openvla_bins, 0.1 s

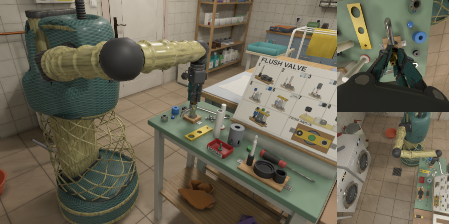R 125 -69 1092, -4 87 49, -33 -47 82, 15. Camera 587, 3 -87 -48

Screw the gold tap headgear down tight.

128 128 128 127 163 147 1
